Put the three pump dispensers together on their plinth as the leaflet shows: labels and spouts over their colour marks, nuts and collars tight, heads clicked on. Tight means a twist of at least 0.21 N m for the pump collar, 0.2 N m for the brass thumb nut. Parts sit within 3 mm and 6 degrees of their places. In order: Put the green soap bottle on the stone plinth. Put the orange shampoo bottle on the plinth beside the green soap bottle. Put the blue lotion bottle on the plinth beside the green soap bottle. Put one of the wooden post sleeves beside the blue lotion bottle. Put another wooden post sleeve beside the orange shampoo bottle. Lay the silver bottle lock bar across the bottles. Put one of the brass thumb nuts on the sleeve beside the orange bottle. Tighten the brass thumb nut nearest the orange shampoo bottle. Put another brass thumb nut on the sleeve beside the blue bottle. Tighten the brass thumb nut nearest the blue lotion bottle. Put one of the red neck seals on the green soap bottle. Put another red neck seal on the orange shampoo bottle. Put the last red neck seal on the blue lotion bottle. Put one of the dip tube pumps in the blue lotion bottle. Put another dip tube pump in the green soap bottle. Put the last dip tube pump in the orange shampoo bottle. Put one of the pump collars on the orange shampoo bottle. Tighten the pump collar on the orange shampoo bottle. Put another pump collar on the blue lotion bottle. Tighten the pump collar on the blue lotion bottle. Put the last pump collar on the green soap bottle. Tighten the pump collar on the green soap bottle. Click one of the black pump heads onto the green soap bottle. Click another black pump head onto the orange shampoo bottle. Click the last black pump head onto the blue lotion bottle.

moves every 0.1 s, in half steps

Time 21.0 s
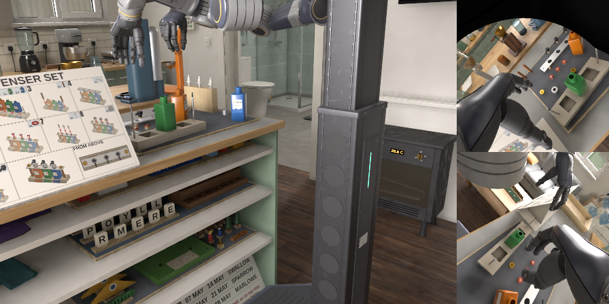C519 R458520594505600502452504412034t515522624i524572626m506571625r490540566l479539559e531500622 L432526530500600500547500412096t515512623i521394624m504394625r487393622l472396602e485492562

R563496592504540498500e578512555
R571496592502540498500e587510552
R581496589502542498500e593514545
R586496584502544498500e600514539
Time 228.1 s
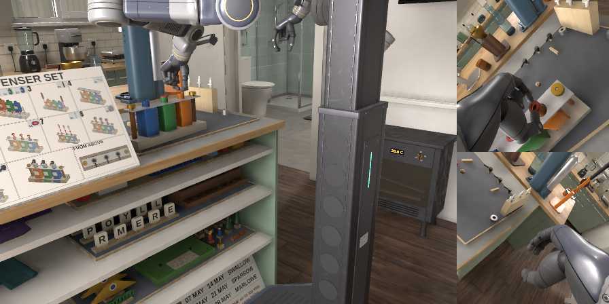C519 R554527648500600500413500550034t515522624i524572626m506571625r490540566l479539559e633521608 L457556574499600500558501418008t518470607i518438608m506456565r490459557l478459552e430489486

L502500496502500504500
L500500496505500508500
L500502496507500507500
L502502496507500507500
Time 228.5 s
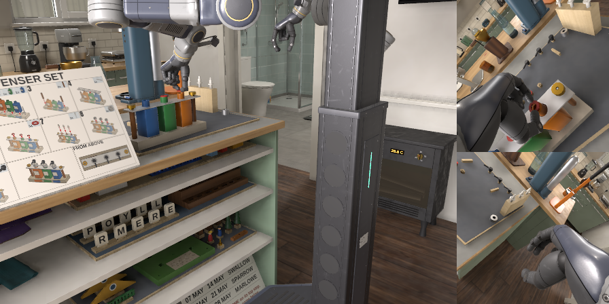C519 R554527648500600500413500550034t515522624i524572626m506571625r490540566l479539559e633521608 L456556574495600503558505418008t518470607i518438608m506456565r490459557l478459552e430491486

L502504496505500506500
L502508498
L500508498
hold
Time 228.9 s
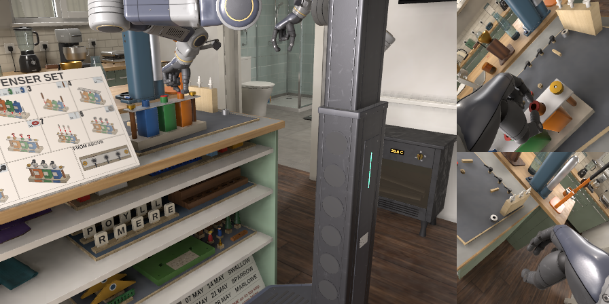C519 R554527648500600500413500550034t515522624i524572626m506571625r490540566l479539559e633521608 L457557574493600505557508419008t518470607i518438608m506456565r490459557l478459552e430492486

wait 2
Lt500499500i501503499
Lt500500499i500501500
Lt500502500i500498500
L502496498t500503501i500497500
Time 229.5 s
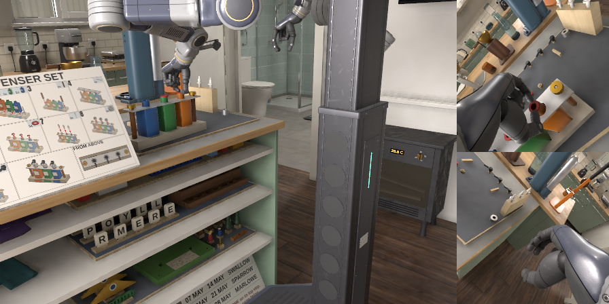C519 R554527648500600500413500550034t515522624i524572626m506571625r490540566l479539559e633521608 L456557574493600505557508419010t518471606i518437608m506456565r490459557l478459552e430492486

L502484498t499505502i499495500
L496472500t499508501i499491500m500500502r500500502l500500502e500474496
L473476511500504498500t499506499m500501506r500502503l500501504e503472492
L446490525498508496500i499495499m500501507r500501506
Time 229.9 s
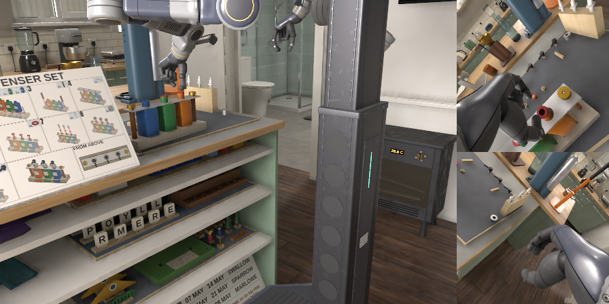C519 R554527648500600500413500550034t515522624i524572626m506571625r490540566l479539559e633521608 L453553576494600505556507417021t517479607i517428608m506457568r490460560l478459555e430488485

L427514535496512496500m500500506l501502504
L417536540496512496500m500500504r500500504e498512504
L417550540498512496500l501501503e497516512
L423558538498512496500m500500502r500500502l500500502
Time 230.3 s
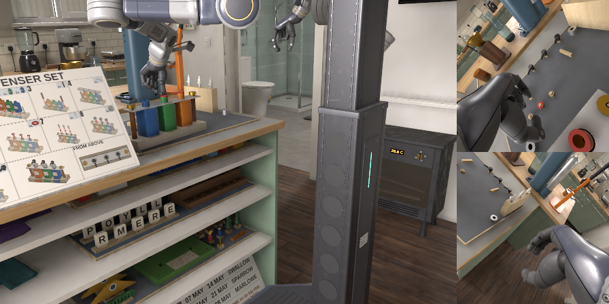C519 R554527648500600500413500550034t515522624i524572626m506571625r490540566l479539559e633521608 L435561585497600502548503413022t517479607i517428607m506457573r490460565l479461558e430490486

L431568533498510496500
L439578530498510496500r500500501l500500501
L452580523500508498500
L469580513e504550526
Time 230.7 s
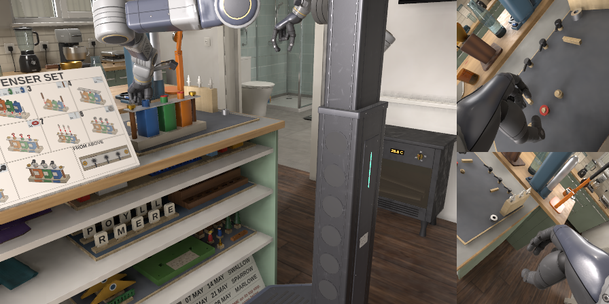C519 R554527648500600500413500550034t515522624i524572626m506571625r490540566l479539559e633521608 L423578591500600500543500410022t517479607i517428607m506457574r490460566l479461560e430499492

L486568505500502500500e504538522
L498550498e504528516
L502536498
L502528498
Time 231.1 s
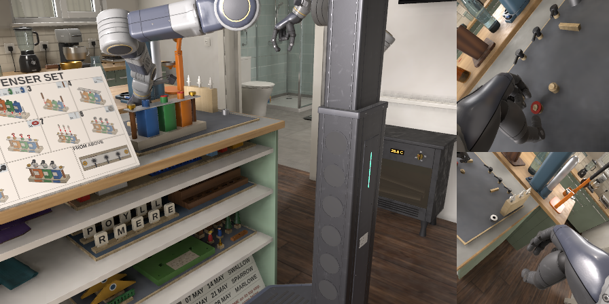C519 R554527648500600500413500550034t515522624i524572626m506571625r490540566l479539559e634521608 L422589592500600500542500409022t517479607i517428607m506457574r490460566l479461560e431505495

L502516498
hold
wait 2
Lt500495500i500505500
hold
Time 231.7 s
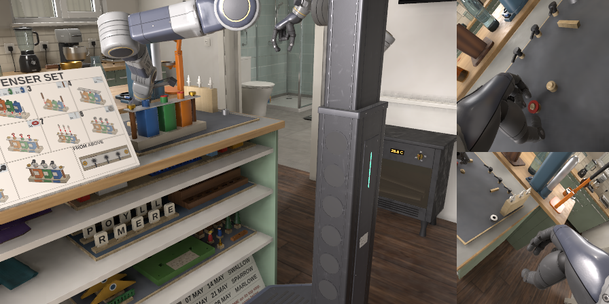C519 R554527648500600500413500550034t515522624i524572626m506571625r490540566l479539559e634522608 L422590592500600500542500409021t517478607i517428607m506457574r490460566l479461560e432507495

hold
Lt500498500i500505500
Lt500499500i500505500
Lt501498500i501505500
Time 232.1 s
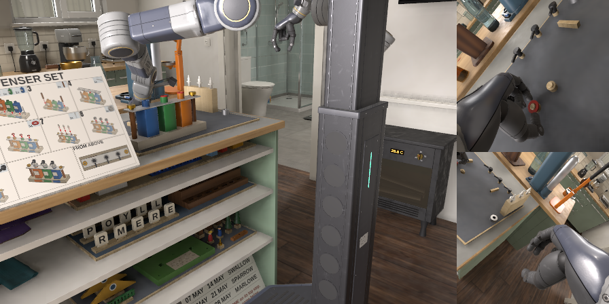C519 R554527648500600500413500550034t515522624i524572626m506571625r490540566l479539559e634522608 L422590592500600500542500409013t517474607i517435608m506457574r490460566l479461560e432507495

Lt501497500i501505500
Lt501496500i501505500
Lt500496500i499500500
Lt500500499i500501499
Lt500498498i501504498m500500498r500499498l500500498
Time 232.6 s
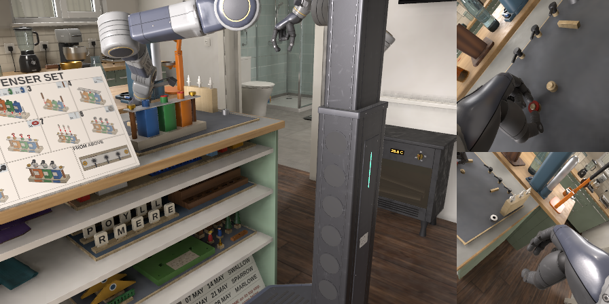C519 R554527648500600500413500550034t515522624i524572626m506571625r490540566l479539559e634522608 L422590592500600500542500409009t518471607i518438608m506457574r490460566l479461560e432507495

Li501505498m500500497r500500497l501500497
L502496498t500497499i501505498m500500497
L502490498t500497499m500500497r500500497l501499497
L502480498m500500497r500500497
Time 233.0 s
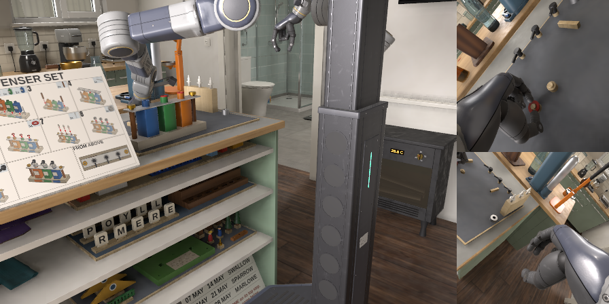C519 R554527648500600500413500550034t515522624i524572626m506571625r490540566l479539559e633522608 L422589592500600500542500409008t518470607i518438608m506457571r490460563l479461556e431506495

L502470496m500500497l500500498
L503454486m500500497r500500497l500500498
L507432469e493450469
L511418451m500500497l500499498
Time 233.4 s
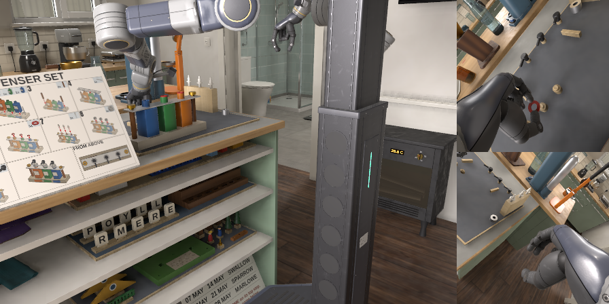C519 R554527648500600500413500550034t515522624i524572626m506571625r490540566l479539559e634522608 L422579589500600500542500409008t518470607i518438608m506456567r491460559l479460554e430500491

L518418432r499499499
L520424420
L522432414m500499499l500499499e516446416
L521440408r500499499e526444411
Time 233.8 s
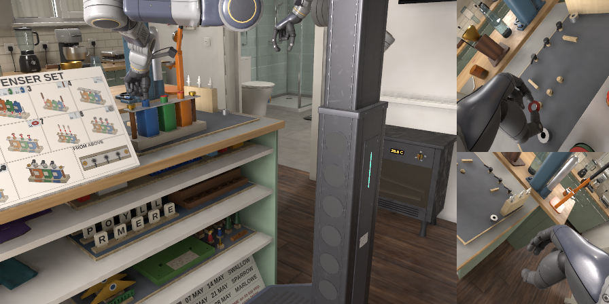C519 R554527648500600500413500550034t515522624i524572626m506571625r490540566l479539559e633521608 L426562573499600500542500409008t518470607i518438608m506456565r490459558l479459553e432488473

L523446403e535452408
L525458401e545460405
L525470401e553466408
L520492420e545484429
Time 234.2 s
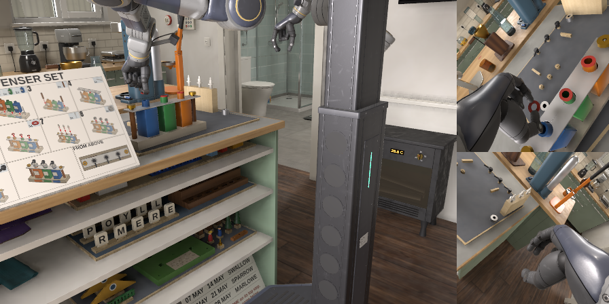C519 R554527648500600500413500550034t515522624i524572626m506571625r490540566l479539559e633522608 L430554554499600500542500409008t518470607i518438608m506456565r490458557l478459552e442478452

L513514450e526502457
L506520479
L501512494
L500502498
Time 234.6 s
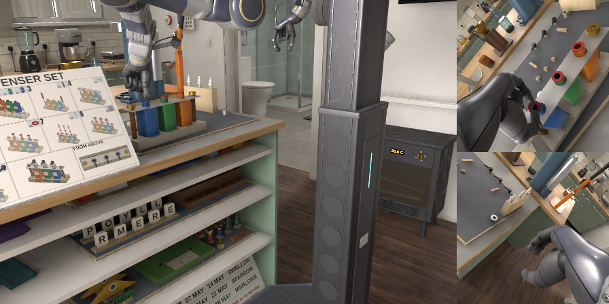C519 R554527648500600500413500550034t515522624i524572626m506571625r490540566l479539559e633522608 L432556545500600500542500409008t518470607i518438608m506456565r490458557l478459552e445479447

hold
hold
hold
L500500498499500492500
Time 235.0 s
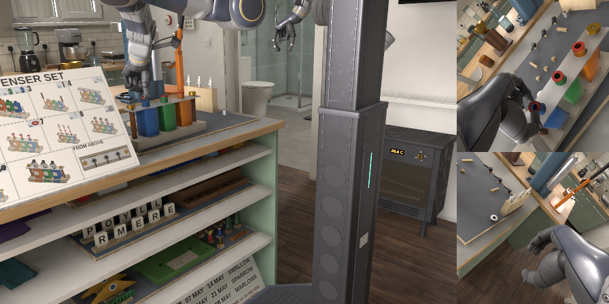C519 R554527647500600500413500550034t515522624i524572626m506571625r490540566l479539559e633522608 L433556545500600500542500409008t518470607i518438608m506456565r490458557l478459552e445479447

L498502498500500482500
L498500500500500480500
L498500498500500482500
L500506498501500488500
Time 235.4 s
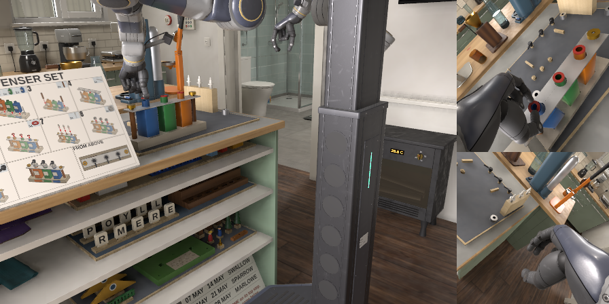C519 R554527648500600500413500550034t515522624i524572626m506571625r490540566l479539559e633522608 L432556545513599499542494409008t518470607i518438608m506456565r490458557l478459552e445481447

L502510498
hold
hold
hold
Rt500499500i500501500m500499500
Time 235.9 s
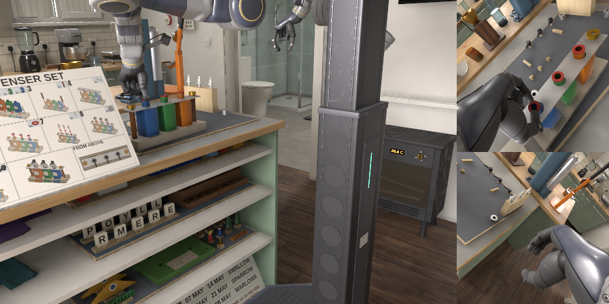C519 R554527648500600500413500550034t515522624i524572626m506571625r490540566l479539559e633522608 L433557545515599500542493409008t518470607i518438608m506456565r490458557l478459552e445482447

Rt500492502i499510502m499492496
Rt500480502i496522502m499476477
Rt500473500i494526499m499475462
Rt500474497i493523496m501483460
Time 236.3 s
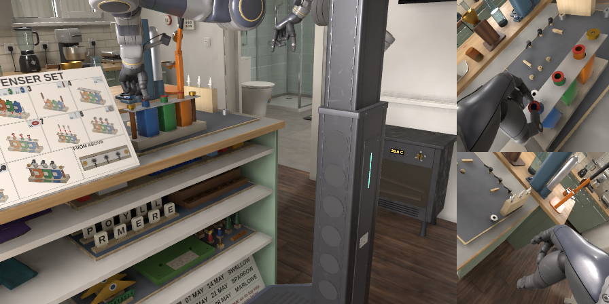C519 R554527648500600500413500550056t515500626i519596627m505546595r490540566l479539559e633522608 L433557545515599500542493409008t518470607i518438608m506456565r490458557l478459552e445482447

Ri495513496m501494475
Rm501498489
Rm501499494
Rm500500495
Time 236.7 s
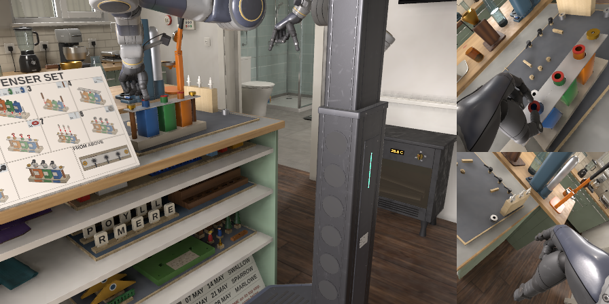C519 R554527648500600500413500550071t515488623i515606624m506543577r490540566l479539559e633522608 L433557545515599500542493409008t518470607i518438608m506456565r490458557l478459552e445482447

hold
R494500499t500513501i499492501 Lt500499499i500502500
R482502500t500517502i499489502 Lt500499500i500501500
R462504504t500515501i500488501 Lt500502500i500498500
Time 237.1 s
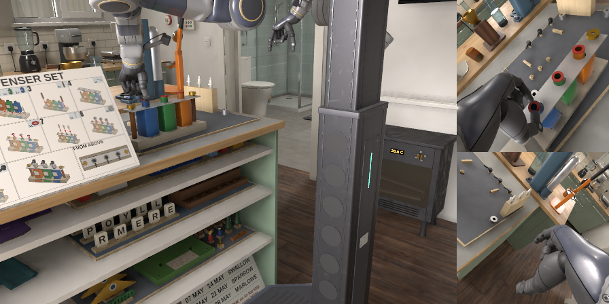C519 R551528648500600500413500550054t515501625i515597625m506543574r490540566l479539559e632521610 L433557545515599500542493409009t518470607i518438608m506456565r490458557l478459552e445482447

R438508506502498500500t500512500i500487500 Lt500503500i500497500
R420512506t500511500i500489500 L500492498t500505501i500496500
R412514506500496500500t500513500i500488500 L500476498t499508500i499491500m500501503r500500502l500501502e504482500
R410514509t500512500i500488500 L498456484500500502500t499506499m500501505r500500504l500500503
